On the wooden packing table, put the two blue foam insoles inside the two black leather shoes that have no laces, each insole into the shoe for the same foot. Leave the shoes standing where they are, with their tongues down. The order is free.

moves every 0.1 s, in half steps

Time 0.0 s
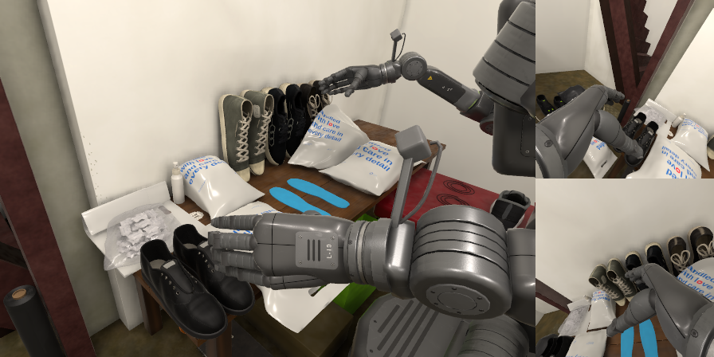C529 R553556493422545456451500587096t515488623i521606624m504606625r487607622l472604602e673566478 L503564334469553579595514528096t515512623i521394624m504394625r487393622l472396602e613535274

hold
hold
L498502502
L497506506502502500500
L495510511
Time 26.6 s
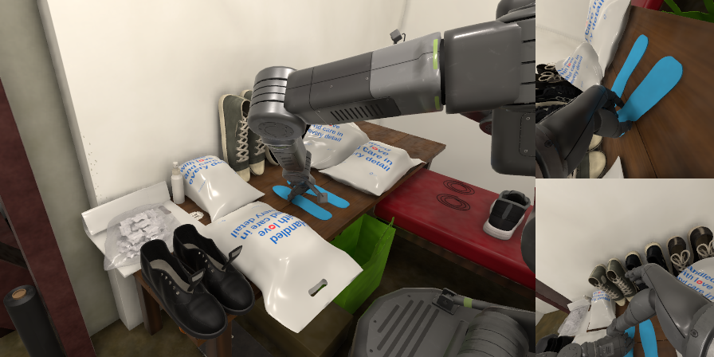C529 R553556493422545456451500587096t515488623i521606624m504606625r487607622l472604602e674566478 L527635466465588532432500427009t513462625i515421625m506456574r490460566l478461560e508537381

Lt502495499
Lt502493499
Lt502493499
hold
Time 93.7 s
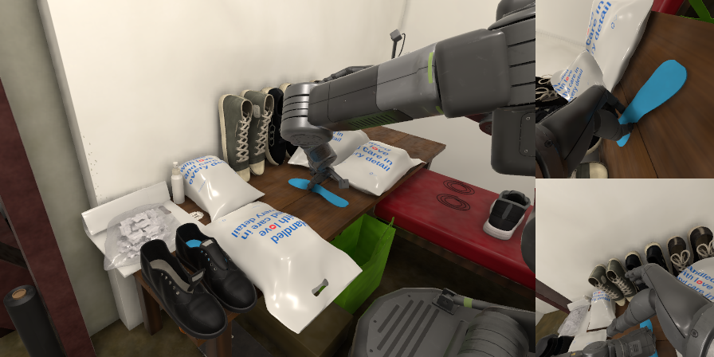C529 R553556493422545456451500587096t515488623i521606624m504606625r487607622l472604602e674566478 L544634485466588533431501427004t515467625i515440627m507457574r490460566l478461560e522545394

Lt501493499i502511497
Lt500493499i501510497
hold
Lt500495498i501507498
Lt501491497i502512497m500500498r500499498l501500498
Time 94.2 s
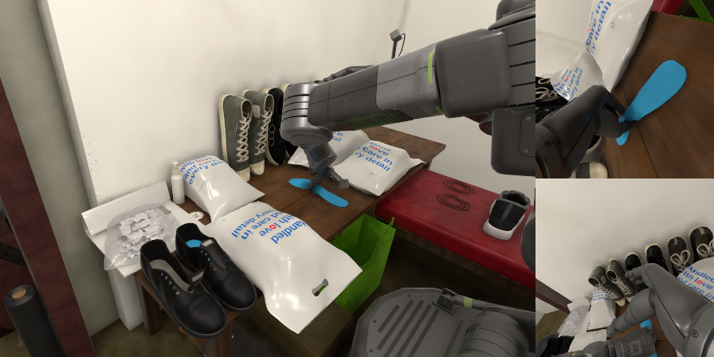C529 R553556493422545456451500587096t515488623i521606624m504606625r487607622l472604602e674566478 L544634485466588533431501427000t514464625i516444627m507457574r490460566l478461560e522545394

Lt502486495i503517494m500500497r500500497
Lm500500497r500500497l501499497
Lm500500497r500500497
Lm500500497r500500497l501500497
Lm500500497r500500497l500500498
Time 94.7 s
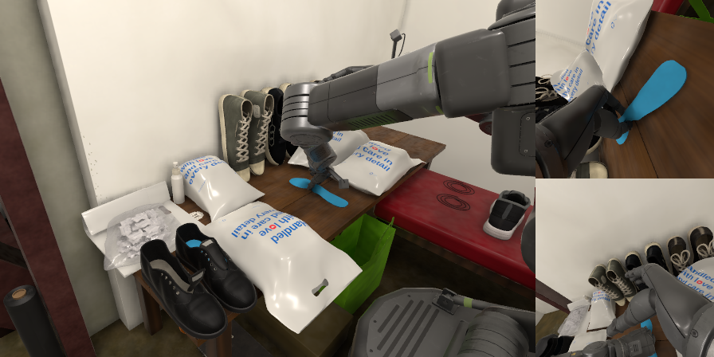C529 R553556493422545456451500587096t515488623i521606624m504606625r487607622l472604602e674566478 L544634485466588533431501427000t514464625i516445626m507457570r490460562l479460556e522545394

Lm500500497r500500497l500500498
Lm500500497r500500497l500500498
Lm500500497l500499498
Lm500500497r500499498l500499498
hold
Lm500499498r499499498l500499499
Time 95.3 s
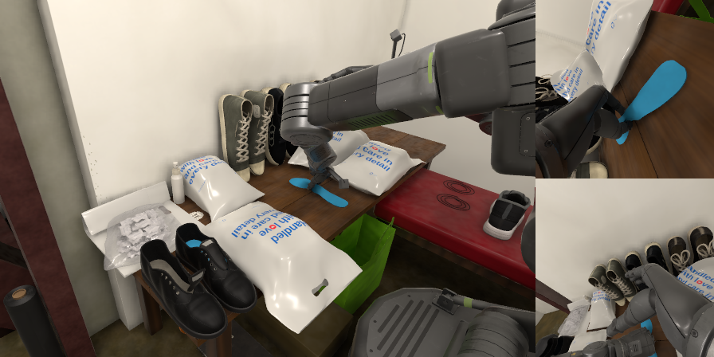C529 R553556493422545456451500587096t515488623i521606624m504606625r487607622l472604602e674566478 L544634485466588533431501427000t514464625i516445626m507456564r490459557l478459552e522545394

Lr499499499l500499499
Lm500499499
Lm500499499r500498499
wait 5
Lt503479492i504524490m500500501r500500501
Lt505469486i507533483
Lt505468485i507535482
Lr500500499
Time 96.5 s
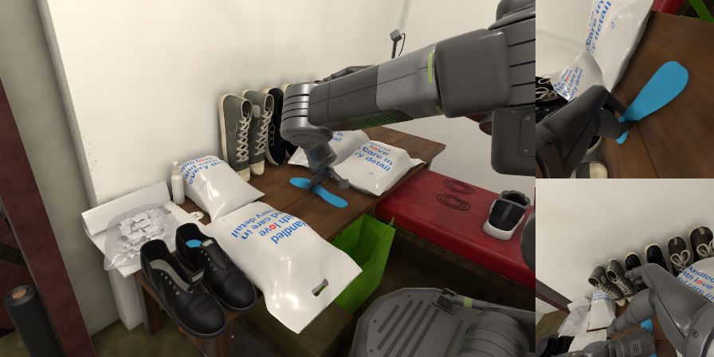C529 R553556493422545456451500587096t515488623i521606624m504606625r487607622l472604602e674566478 L544634485466588533431501427000t514463624i516446626m507455563r490457557l478458551e522545394

hold
Lm500500499
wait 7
L497502494
L497496494
L497484494
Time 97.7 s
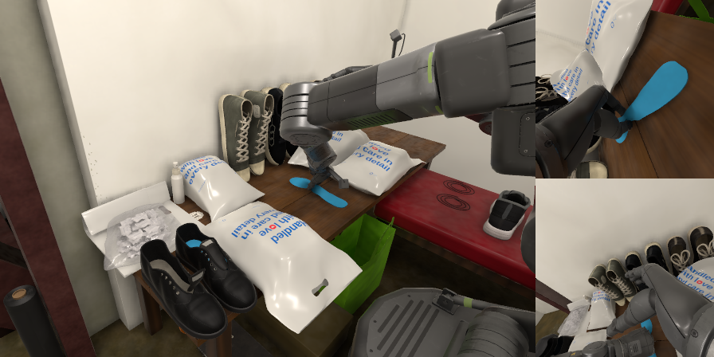C529 R553556493422545456451500587096t515488623i521606624m504606625r487607622l472604602e674566478 L544634485466588532432500427000t514463625i516446626m507455562r490457556l478458551e521545394

L499468496
L499446492500496500500t503475489i505527487
L494432483500492500500t502483494i503519492r499499499l500499499
L488418467500486500500t502484495i503518493
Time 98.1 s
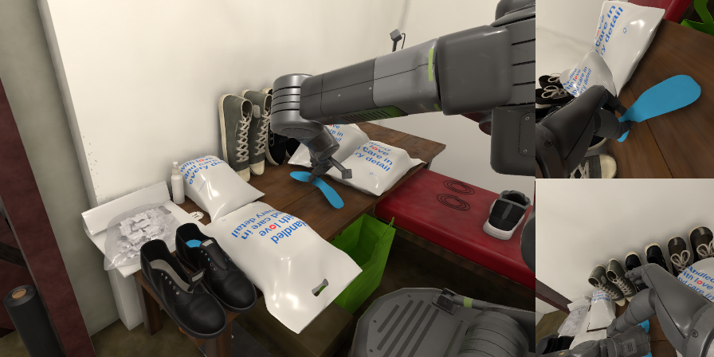C529 R553556493422545456451500587096t515488623i521606624m504606625r487607622l472604602e674566478 L543624483465588531434500425000t515464625i520447626m507455562r490457556l478458551e517541391

L480408454500482500500t502482494i502520492e445464449
L477402445500476500500t502479492i499521490e446460445
L474398443500474500500t504476490i502525488l500501501
L472406443499470496500t506473489i505528487
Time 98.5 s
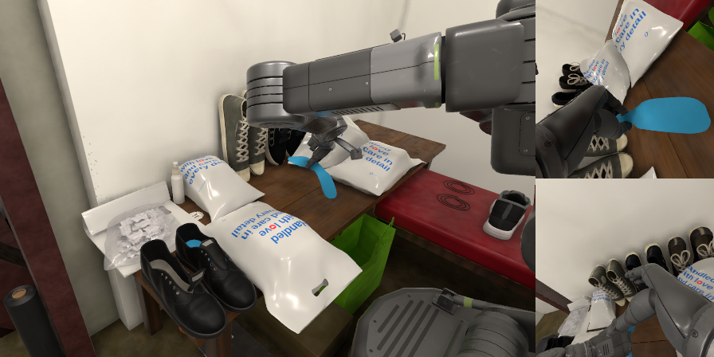C529 R553556493422545456451500587096t515488623i521606624m504606625r487607622l472604602e674566478 L539606473460588526446500416000t512464625i518447626m507455562r489457555l478458551e506534381

L464418444501466492500t506470487i505530485
L455438449500460488500t507467485i506533482l501500500
L448454454502456484500
L442466455502452482500e479498448
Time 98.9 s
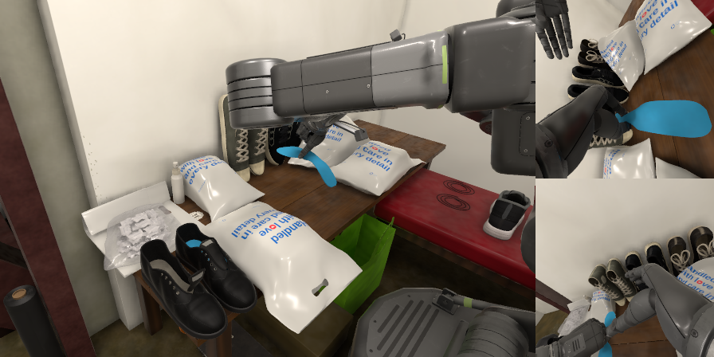C529 R553556493422545456451500587096t515488623i521606624m504606625r487607622l472604602e674566478 L530595463463592516471505404000t511464625i517449626m507455562r489457555l478458551e500531369

L440470456503450479500t507469487i506529485e481498446
L438472456503450479500t506477492i504521491e485498448
L438470456503448477500t506483495i503516494e487498447
L437472454503448477500e489498449
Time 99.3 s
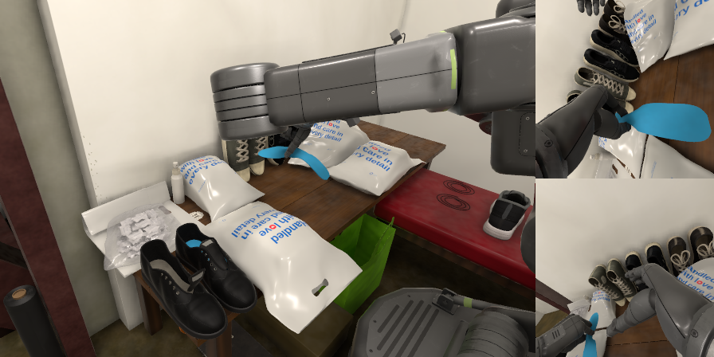C529 R553556493422545456451500587096t515488623i521606624m504606625r487607622l472604602e674566478 L519590454473596507505509401000t510465625i517449626m507455562r489457555l478458551e497530359

L440474456503450477500t507481494e490496453
L438474456503450479500e492494455
L438472456503450479500e492492457
L437470454503448479500e494490456
